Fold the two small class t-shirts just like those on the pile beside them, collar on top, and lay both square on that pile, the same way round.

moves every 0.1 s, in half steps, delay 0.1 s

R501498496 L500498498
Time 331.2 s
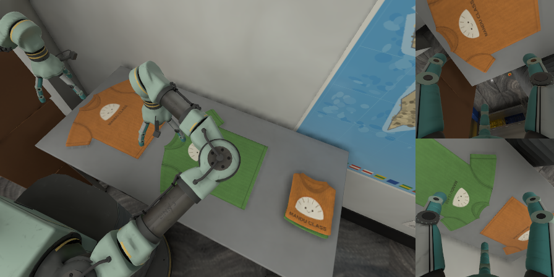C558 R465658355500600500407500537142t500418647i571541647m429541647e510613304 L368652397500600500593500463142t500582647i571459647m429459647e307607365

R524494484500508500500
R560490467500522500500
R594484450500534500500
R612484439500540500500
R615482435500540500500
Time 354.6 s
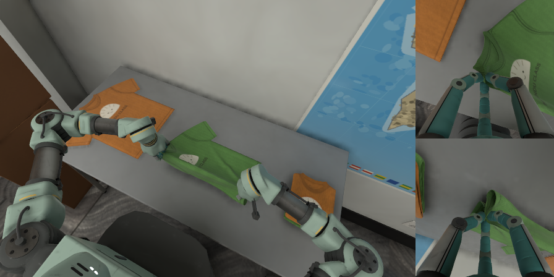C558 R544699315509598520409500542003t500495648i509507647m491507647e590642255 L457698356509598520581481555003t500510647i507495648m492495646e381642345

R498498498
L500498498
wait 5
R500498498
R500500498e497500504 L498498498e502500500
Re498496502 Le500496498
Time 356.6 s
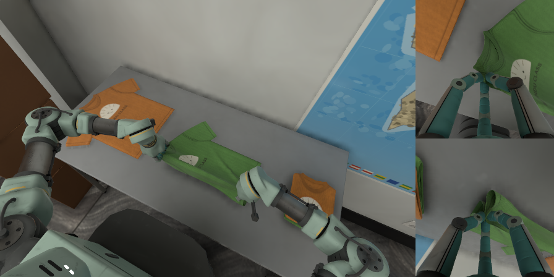C558 R544699315509597520409500542003t500495648i509507647m491507646e589637253 L457699356509598520581481556003t500510647i507495648m492495646e381637344

hold
hold
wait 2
R497506493508500500500 L497506493503502496500
R496518489516498499500 L496516491503502495500
R497528485523498498500 L495526487504502493500
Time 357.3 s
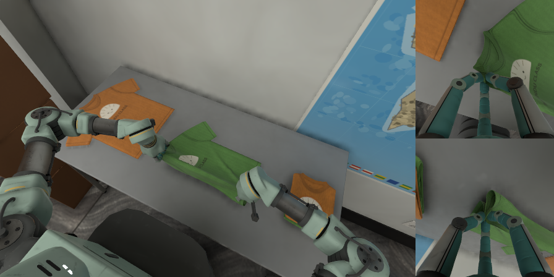C558 R544699315509597521409499542003t500495648i509507647m491507646e589637253 L457699356510598520581481555003t500510647i507495648m492495646e381637344

R497528485525496499500 L495526487
R497528485525496499500 L495528487502502492500
R495528487523496498500e507526465 L494528489502502492500
R494524491521496498500e508482489 L494524491
R491518492516498499500e508432520 L496518491503500495500
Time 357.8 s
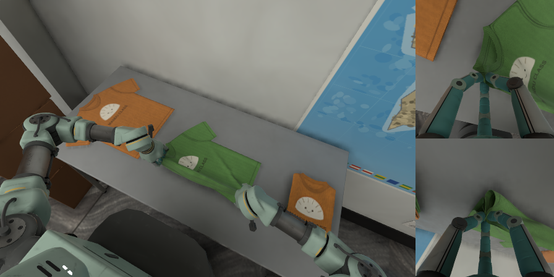C558 R543706312509592537408493539003t500495648i509507646m491507646e591644245 L456706353515597521581476554003t500510647i507495648m492495646e377642341

R495512497514498501500e505384548 L497514493
R498510489e498388551 L496516489501502496500
R500508482501498504500 L491514484499502496500
R495510473494498507500 L488512477499502496500
R490512469494498509500e508514479 L487512473499500496500
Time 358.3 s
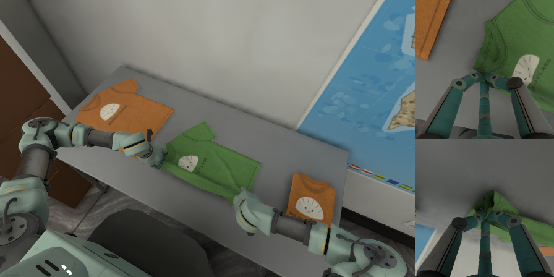C558 R542709311508588546408489537003t500495648i509507646m491507646e591626251 L455710352518596522580473553003t500510647i507495648m492495646e375644339

R488512469494498509500e507524477 L487512471
R488512469494498509500e507528473 L487512471499502496500
R491508476e506520479 L489510475
R493506484497498504500
L496500491
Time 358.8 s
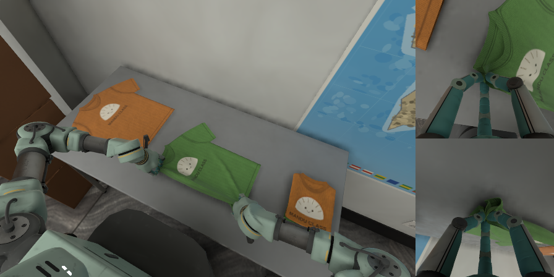C558 R540712305502591542408485536003t500495648i509507646m491507646e593630246 L453713346521596521580471553003t500510647i507495648m492495646e371647337

hold
R500498498
hold
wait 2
R496498489498500502500 L496498491498500500500
R491500482495500503500e502512490 L493500484498498502500
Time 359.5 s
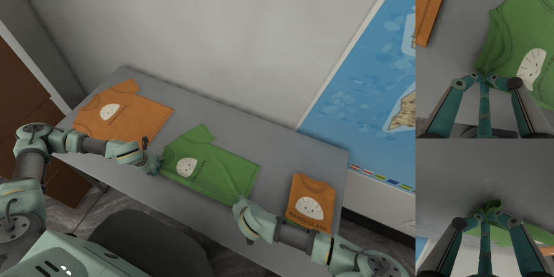C558 R540713305501591542408485536003t500495648i509507646m491507646e593631245 L452713345521595521580471552003t500510647i507495648m492495646e370647336

R489500473e503518484 L488502477496498501500
R487502471495500503500e503518484 L489502475
R487502471495500503500e503518484 L487500473496500501500
R487502473493500505500e500516488 L487500473495500503500
R488506477493500505500e500520488 L489504475495500503500
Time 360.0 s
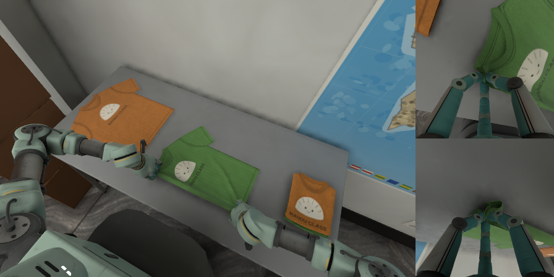C558 R538713300499592538408484536003t500495648i509507646m491507646e594633243 L450714341520596519580473554003t500510647i507495648m492495646e369647335

R490510478491500504500e500520490 L490510478495500503500
R492512480493500505500e498522489 L490514480495500503500
R492512480493500505500e498518491 L489514482493500503500
R495508487495500503500e500514492 L493508486
hold
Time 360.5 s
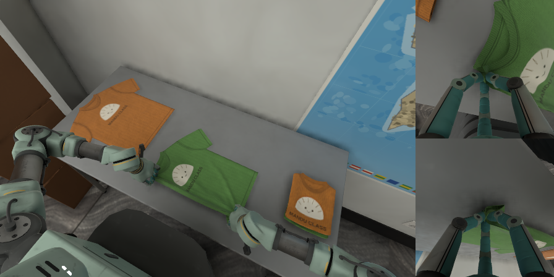C558 R536716295496594533409483537003t500495648i509507647m491507646e594638240 L448717336518597514580477555003t500510647i507495648m492495646e368648335

hold
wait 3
R498496498t500525483i473483478m527483478 L498496498t500477485i470518475m526515479
R498494498t500510491i486490488m514490488e498508498 L498494498t500490492i484510486m513508489
R498492498t500485499i507502498m492503498e499510494 L499492496t500511499i508496497m492496499
R499492496t500478499i520510500m480510500e498514491 Lt500519500i521488499m480489501
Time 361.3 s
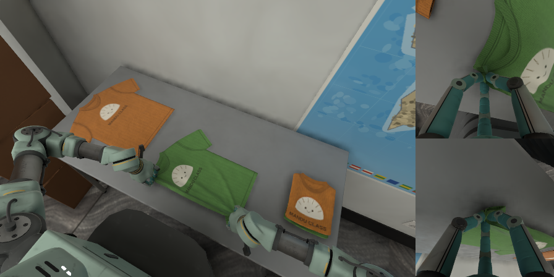C558 R535716295496595532409483537003t500494648i509507646m491506646e594639239 L448717336518597514580477555003t500511647i507496648m492495646e368648335

R499492496t500472500i522512502m478513502 L499492496t500524501i524486500m477486502
R499492496t500481500m483510502 L499492496m483490501
R499492496t500492500i507504501m493504501 L499492496t500507500i508495500m493496500
R498492498 L499492496i501499500
R497488495496502499500 L499488496t500499500
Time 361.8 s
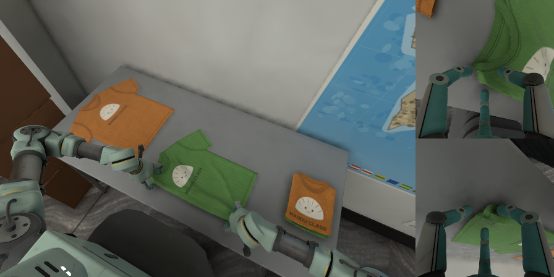C558 R535715294495595532409483537053t500465646i530517647m470517647e594640238 L448715335518597514580477555053t500535647i530483646m470483646e368648335

R497484493492502498500i499499500m501499500 L497484493t500499500
R495480493490502498500 L497482493
R495480493490500498500 L496482491
R495480493490500498500 L496482491
R495482493490502498500 L496480491
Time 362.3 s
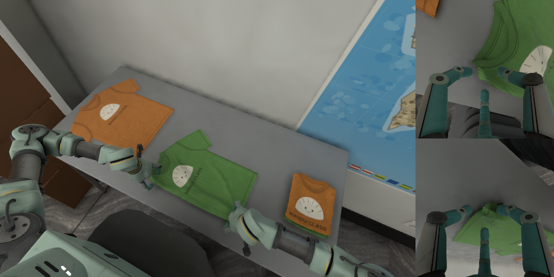C558 R535712293497596528409486539052t500466647i529517647m471517647e594638240 L447713335518597514580477555052t500534647i529483646m470483646e367647335

R495480493488502498500 L496480491
R495478493488502498500 L497478493
R498462500490500498500 L500464498500500502500
R504446509492500500500 L503446507497500505500
R510436520492500500500 L508436520494500507500
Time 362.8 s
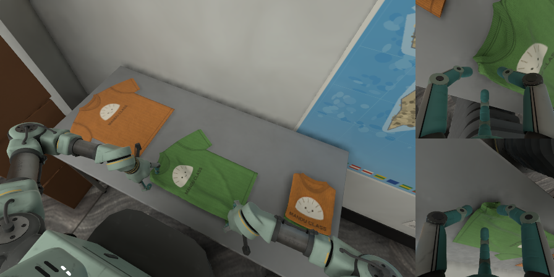C558 R534708292498598520409490541052t500466647i529517647m471517647e593634244 L447709333518597514580477555052t500534647i529483646m470483646e367645335

R518438532492500500500 L514436533494498507500
R522446543490502498500e494450529 L518444544494500507500
R525452550490502498500 L520450551494500507500
R528458555490500498500 L522458555494500509500
R529464557492500500500 L523464560494500509500
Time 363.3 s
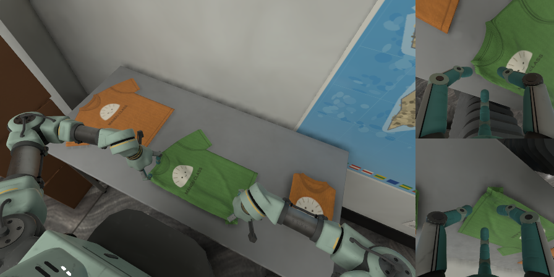C558 R538696299499599514409493542052t500466647i529517647m471517647e593625249 L449697340513599510581484556052t500534647i529483646m470483646e372637340

R531470559492500500500 L524468562494500509500
R532474562492500498500 L526472562494500507500
R532478564492500498500 L526476564494498507500
R532480564492500498500 L526480564494498507500
R532484564492502498500 L523482566494498507500
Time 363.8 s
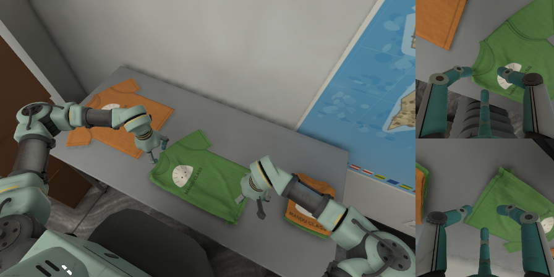C558 R544690312499600507409497542052t500466647i529517647m471517647e590619255 L454690354507600505582491557052t500534647i529483646m470483646e380631344

R532484564492502498500 L525482566494500507500
R532486564494500499500 L525484566494500507500
R531488559494500499500 L524486562496500507500
R522492541496500499500 L516490542
hold
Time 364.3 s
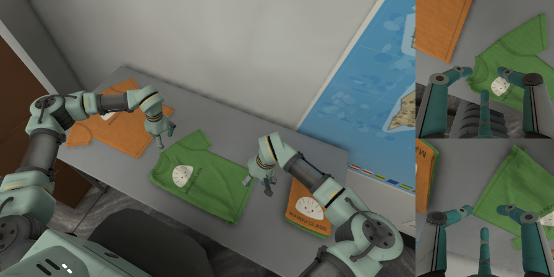C558 R551688326500600501410500543052t500466647i529517647m471517647e585617264 L459688368501600500582499558052t500534647i529483646m470483646e391627348

R504496503 L501496504
hold
hold
L500500498
R500508498e495508505 L500508498e508510502
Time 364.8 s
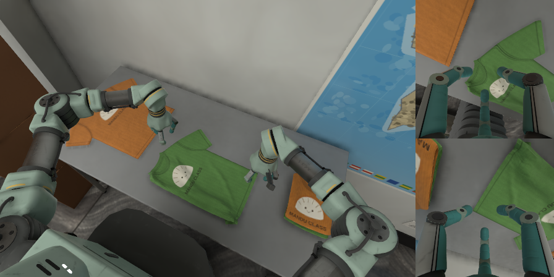C558 R553687328500600500410500543052t500466647i529517647m471517647e583616266 L460687371500600500582499557052t500534647i529483646m470483646e393626349

R498524498e495524505 L500524498e508526502
R498544498e495546505 L498542498e506546501
R498556498e497562505 L498556498e506562501
R500564498e497568505 L498562498e506566501
R500564498e497566505 L500562498e506566501
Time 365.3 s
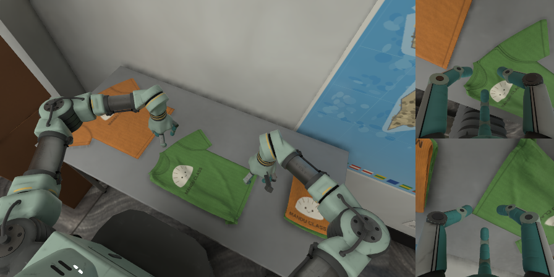C558 R553694329500600500410500543052t500466647i529517647m471517647e583622266 L460693371500600501582499558052t500534647i529483646m470483646e393632349

R498554498e497560505 L500554498e506558501
R498536498e497546505 L500538498e506546501
hold
hold
L498496498
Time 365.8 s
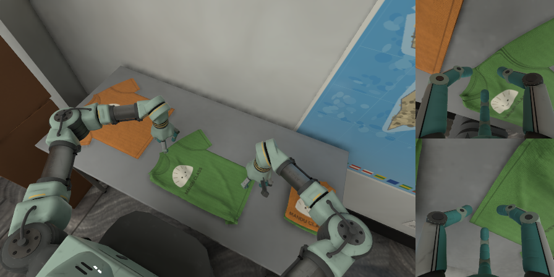C558 R553705329500600500410500543052t500466647i529517647m471517647e583633266 L461704371500600500582500558052t500534647i529483646m470483646e393643349

hold
hold
hold
R499516496 L503516496
R497534493 L505532497
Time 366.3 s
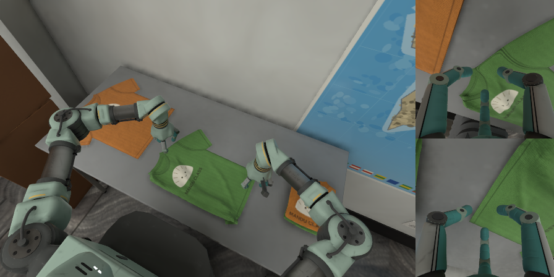C558 R553704329500600500410500543052t500466647i529517647m471517647e583633266 L460704371500600501582499558052t500534647i529483646m470483646e393643349

R498548491 L505548497500502502500
R497550493 L504550499
R497550493 L507550497
R497546493 L507548497
R497532493 L505532497
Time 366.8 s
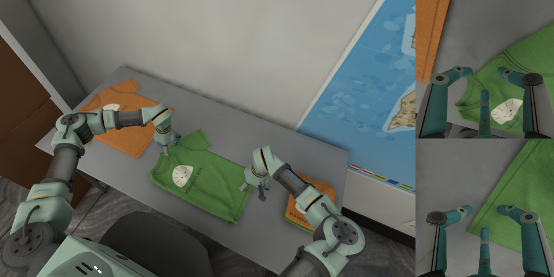C558 R552714327500600500410500543052t500466647i529517647m471517647e583638266 L462714371499600500582500557052t500534647i529483646m470483646e395648348

R499516496
hold
L498498498
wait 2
R500500498 L500500498
R500502498 L500502498
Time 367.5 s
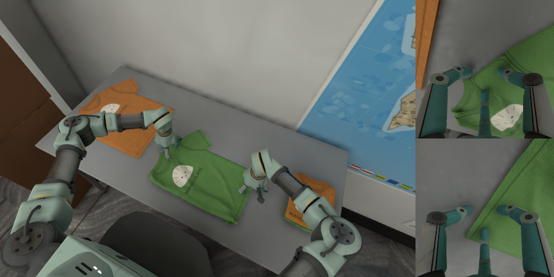C558 R552718327500600500410500543052t500466647i529517647m471517647e583641266 L462718371500600500582500557052t500534647i529483646m470483646e396651348

R500506498 L500506498
R498506498 L498506498
R498508498 L498506498
hold
R500504498i501501500m500501500 Lm500500501
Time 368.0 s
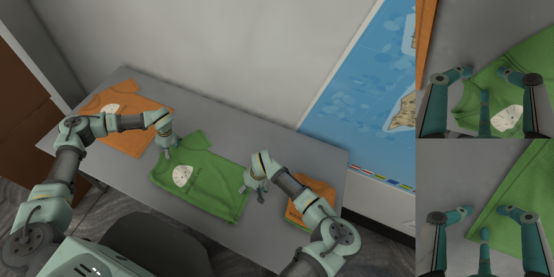C558 R552718327500600500410500543051t500466647i529516646m471516646e583642266 L462718371500600500582500557052t500534646i529483646m471483646e396651348

hold
hold
R500506498 L498504500
hold
R498504498 Lm500501501
Ri500501501m499501501
hold
L498504498t500500501
L498504498500500500500
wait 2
Rt500504500i497499501m503499501 Lt500494499i497502500m504503500
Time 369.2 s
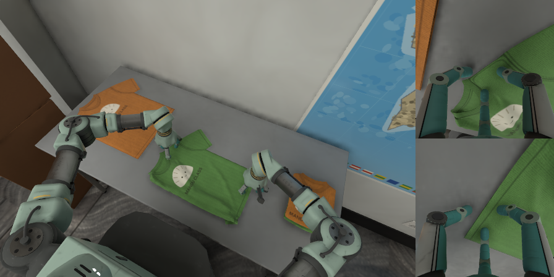C558 R552718327500600500410500543052t500466647i529517646m471517646e583642266 L462718371500600500582500557051t500534647i529483646m471483647e396652348

Rt500505500i496498500m504498500 L500504498m505503500
Rt500505500i496498500m504498500 Lt500494500i497502501
R496506497t500505500i495498500m505497500 L501504496t500495500i497502500m504503500
R496504499t500505500i496498500 L501502496t500495500i496502500m504503500
Rt500505500i496498500m504498500 L501504496t500495500i496502500m504503500
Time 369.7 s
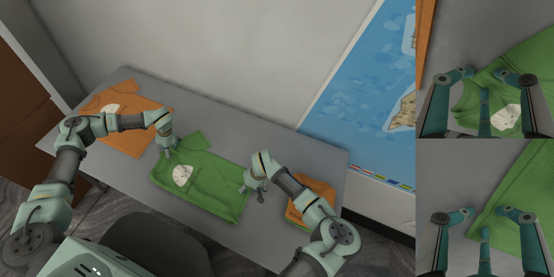C558 R552718327500600501410500543042t500472647i526515646m475515646e583642266 L462718371500600500582500557041t500527647i526485647m475485646e396652348

R496504499t500505500i496498500m504498500 L501504496t500495500i496502500m504502500
Rt500505500m504498500 L501504496t500495500i496502500m504502500
R496504497t500505500i497498500m504498500 L501504496t500495500i496502500m503502500
R496504497t500505500i497498501 L501504496t500495500i496502500m503502500
R496504497t500505500i497498501m503498501 L501504496t500496500i496502500m503502500
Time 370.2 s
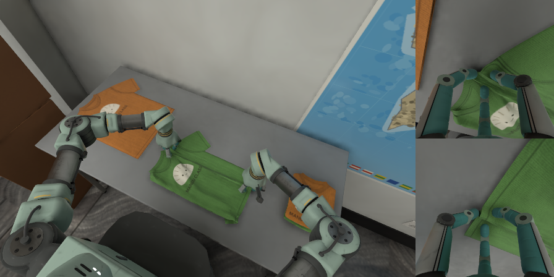C558 R551718328500600501410500543029t500479647i520512646m480512646e582642266 L463718371500600500582500557028t500520646i520488646m481488646e396652348

R496504499t500505500i497498501m503498501 L501504496t500496500i496502500
R496506499t500505500i496498500m504498500 L501504494t500496500i496503500m503502500
Rt500505500i496498500m504498500 Lt500496500i496503500
R496504497t500505500i496498500m504498500 L501504494t500496501i496503500m503502501
R496504497t500505500i496498501m504498501 Lt500496501i495502500m503502501
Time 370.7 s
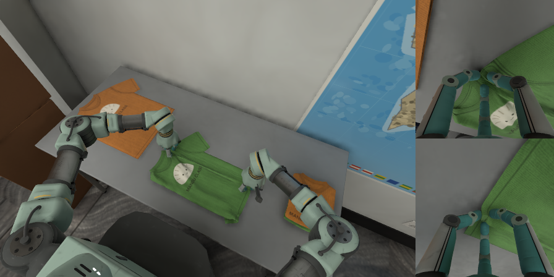C558 R551718328500600501410500543016t500487647i515508646m485509646e582642267 L464718370500600500582500557017t500513646i515491647m484490646e397652348

Rt500505500 L503504496t500496501i495503500m503502501
R496506499t500505500i496498500m504498500 L503506496t500495500i494503500m504503500
Rt500506500i496498500m504497500 L503506496t500494500i494503499m505503500
R496506499t500506499i495498500m505497500 L501506494t500494499i493504498m505504499
Rt500502499i495498500m502499500 L501504494t500497499i495502498m502503499
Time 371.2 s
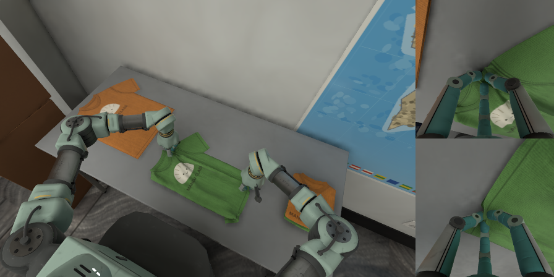C558 R550718328500600501410500543006t500493648i511506647m489506647e582642267 L464718370500600500582500557008t500508648i512493648m487491647e397652348

Rt500509496i492496496m508496496 Lt500488493i484510491m513509492
R498506498t500518490i481489488m519489488 Lt500480488i474515482m523515484
R498504498t500526483i472484478m528484478 Lt500474483i468519474m529518477
Rt500527482i470483476m529483476 Lt500475483m527518478
L498504498
R498504498
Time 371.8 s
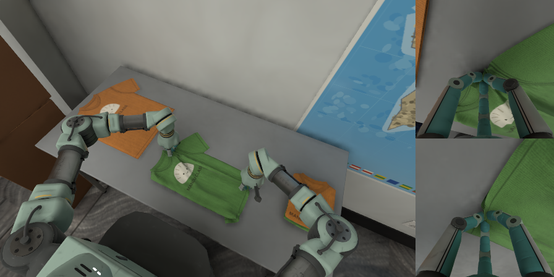C558 R550718328500600500410500543003t500494648i510506647m491506647e582642268 L465718370500600500582500557003t500506647i510493648m491492646e398652348

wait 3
R497488495498500502500 L497486493
R496472491496500501500 L494466489498502502500
R494456489496500501500 L493448484
R493446486496500501500 L491438482498502502500
R493446482495500503500 L490438478498500502500
R492448480495502503500 L489440475
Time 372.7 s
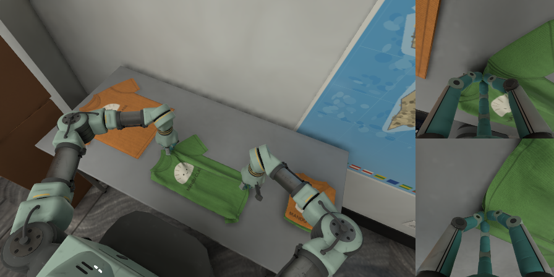C558 R549712327499600498410500543003t500494648i510506647m491506647e582638267 L464710367499600499583501556003t500506647i510493648m491492646e396648349

R492452478495502503500 L489444473498500502500
R490452478496500501500 L487444471498500502500
R491454476496500501500 L488446469
R489454473496500501500 L486448469498500502500
R487456471495500503500 L484450466498500502500
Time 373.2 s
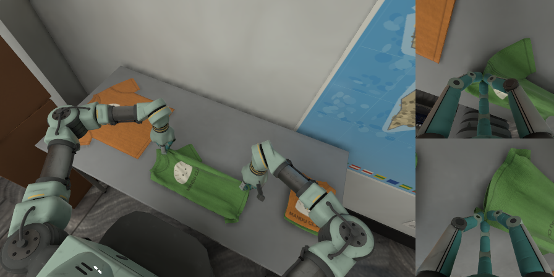C558 R547702322498600495410500543003t500494648i510506647m491506647e583632265 L461699362499600498583503556003t500506647i510493648m491492646e393641349

R486458469493500503500 L483450464496500501500
R486460467 L484452460
R487462465495500503500 L484454460498500502500
R487462463495500503500 L482456458498500502500
R485464462495500503500 L482456458498500502500
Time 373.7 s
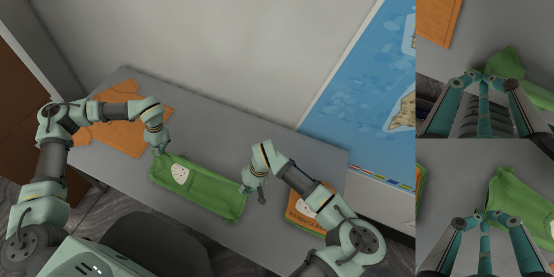C558 R544694316496600491410500543003t500494648i510506647m491506647e585627263 L458689354498600496583504556003t500506647i510493648m491492646e390635348

R486468460494500501500 L482456458498500502500
R484470460496500501500 L482458458498500502500
R482472458495500503500 L482458456496500501500
R482474458495500503500 L482460456
R482476456495500503500 L482458456498500502500
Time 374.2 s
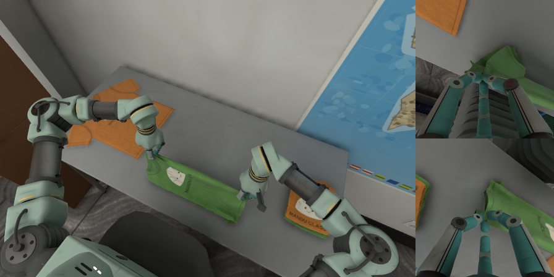C558 R541687308494599488410500543003t500494648i510506647m491506647e587624259 L454681345497600494583506556003t500506647i510493648m491492646e387631347

R483478454494500501500 L480460455498500502500
R481480453495500503500 L480460455497500504500
R482484456495500503500 L482462456
R488488467 L488472469
L493484482
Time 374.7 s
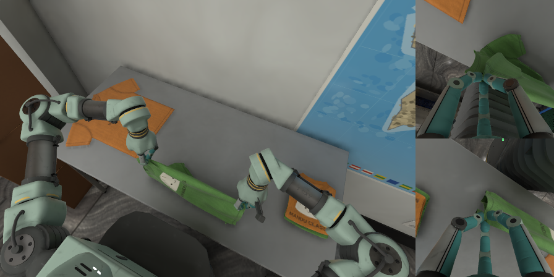C558 R537683298492598484410500543003t500494648i510506647m491506647e589623255 L451673336496600492582508556003t500506647i510493648m491492646e384626346

hold
L498498498498500500500
hold
hold
R498498498
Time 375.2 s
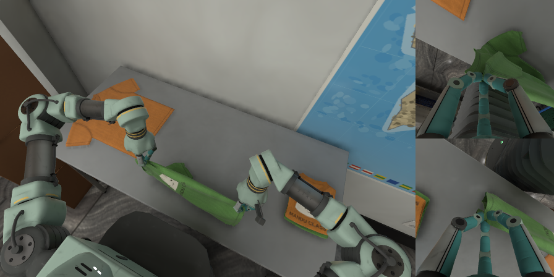C558 R537683297492598484410500543003t500494648i510506647m491506647e589623254 L450672335496600492582508556003t500506647i510493648m491492646e384626346

hold
hold
hold
hold
hold
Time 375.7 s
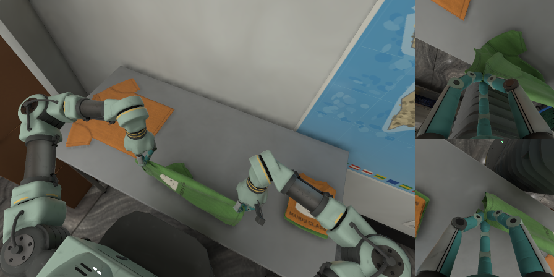C558 R537683297492598484410500543003t500494648i510506647m491506647e589623254 L450672335496600491582508556003t500506647i510493648m491492646e384626346

hold
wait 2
L498500498
R497500493498500500500 L494504489
R496502489496500501500 L488510479498500502500
R493504486494500501500 L484514470496500501500
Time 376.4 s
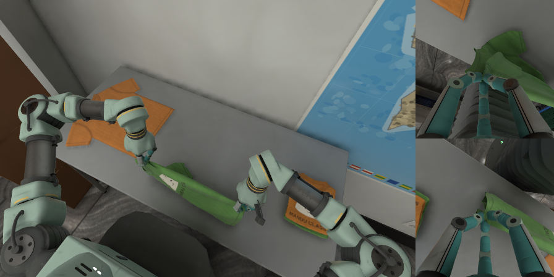C558 R537683297492598484410500543003t500494648i510506647m491506647e589623254 L450672335496600491582508556003t500506647i510493648m491492646e384626346

R493506486493500503500 L482516468493500503500
R493506486493500503500 L482518468
R495506487493500503500 L483518472495500503500
R499510496491500504500 L493522493493500503500
R503516507486500507500 L505524515491500504500
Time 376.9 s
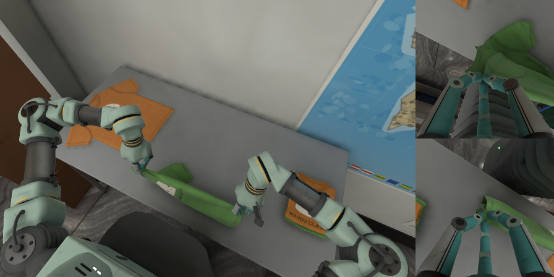C558 R536685294490597479410501543003t500494648i510506647m491506647e589624255 L446676329494599488582511556003t500506647i510493648m491492646e382629346

R507520518484500509500 L514528533489500504500
R508522522482500509500 L516528540489500506500
R508522520482500509500 L516528542491500506500
R506522520484500507500 L516528540491500504500
R509524518484500507500 L513532535493500505500
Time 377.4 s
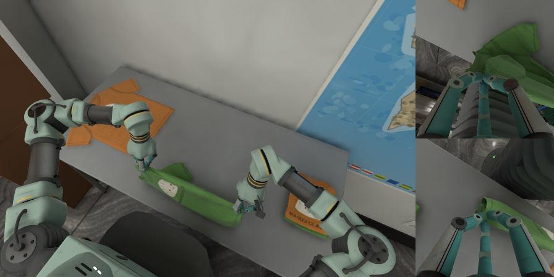C558 R537689297485593468410500543003t500494648i510506647m491506647e587627259 L448682335491598480582519555003t500506647i510493648m491492646e384632347

R509528518487500505500 L513536529493500503500
R509530518487500505500 L509540526493500503500
R509532518489500506500 L511542525493500503500
R509532518489500506500 L509544524493500503500
R509532518489502506500i471482476 L509544524493500503500
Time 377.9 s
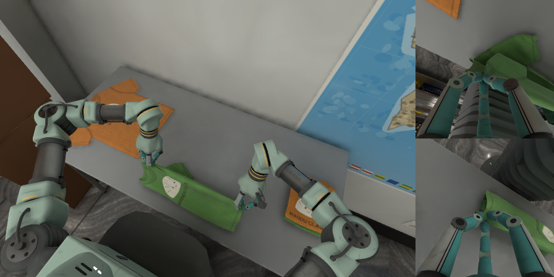C558 R538695301481589458410501543003t500494648i510507647m491506646e583630265 L451690341488596475581524553003t500506647i510493648m491492646e388636348

R509532518489500506500 L509542524493500503500
R507532518489500506500 L509542524493500503500
R507532518489500506500 L509542524495500503500
R509530518489500506500 L509542524495500505500
R509530518489500506500 L509542524493500505500
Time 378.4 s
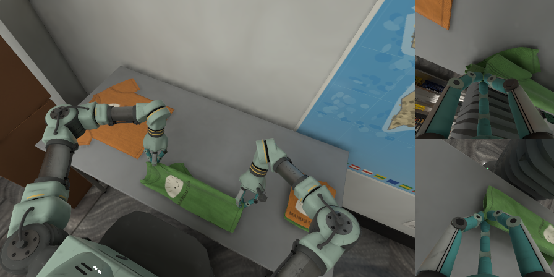C558 R540702305477584450410500543003t500494648i510506647m491506646e579635271 L453700347486594470581529552003t500506647i510493648m491492646e393640349

R508530520489500504500 L511540525
R511528525 L511536527496500501500
R514524529498500500500 L513528527
R516520532502500498500 L514524529
R518518534504500499500 L515520527
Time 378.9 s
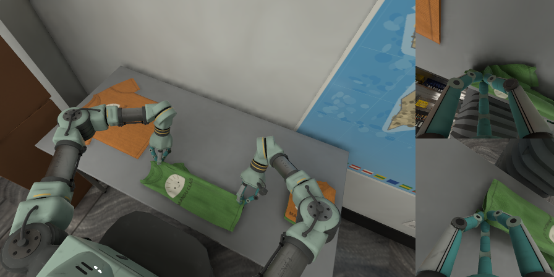C558 R542709311474579445410501543003t500494648i510507647m491506646e573639278 L456708353484593466580533550003t500506647i510493648m491492646e399644350

R518518534504500499500 L515520527e533520500
R518516532504500499500 L513518527e531518500
R512512523 L509512518
R506506509502500498500 L504506509
hold
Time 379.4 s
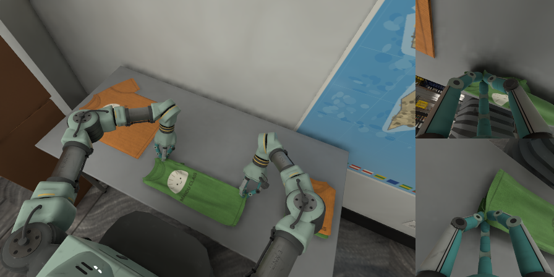C558 R546713318475581447410500543003t500494648i510507647m491506646e567641283 L459713359484593466580533550003t500506647i510493648m491492646e404647350

hold
R499496496
hold
hold
R502500502502500498500 L502500502502500500500
R505504507505500497500 L504502509
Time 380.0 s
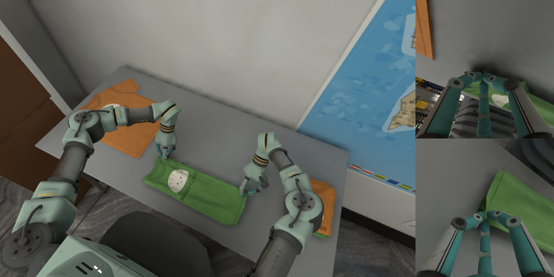C558 R546713319475581447410500543003t500494648i510506647m491506646e567642283 L459713359484593466580532551003t500506647i510493648m491492646e405647350

R506506511507500497500 L507504514504500499500
R506506511509500498500 L507504516
R506506511509500498500 L507504514504500499500
R506506511509500496500 L507506514
R506506511509500496500 L507506514504500499500
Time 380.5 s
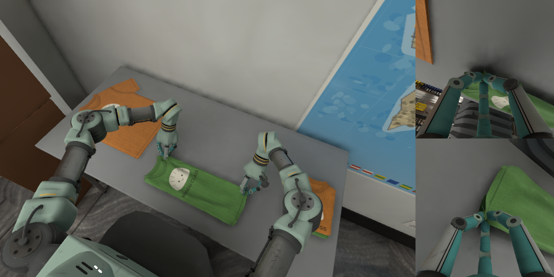C558 R547715321476584451410500543003t500494648i510506647m491506646e567642283 L460715362485593468580531551003t500506647i510493648m491492646e407647350

R506504511507498495500 L507506514
R505502507 L504502509
R502500502502500498500
hold
hold
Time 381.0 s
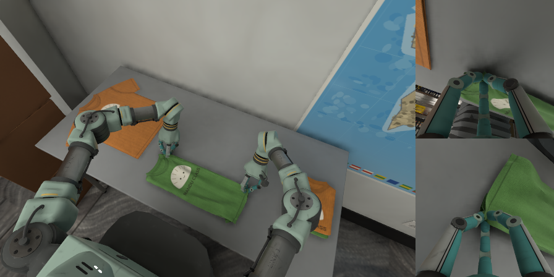C558 R549716324479586454410501543003t500494648i510506647m491506646e566642284 L461716365485594469580530552003t500506647i510493648m491492646e409648350

hold
hold
hold
R499498496
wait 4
R501496496t500525483i472483477m528483478 L500496500t500476484
R501494496t500514489i481488485m518489486 L500494500t500488490i480513484m517512486
R500492498t500490498i502500496m497501497 L500492500t500510498i502500495m496500497
R500492498t500476500i518510500m481510500 L500492500t500524500i518491499m482491500
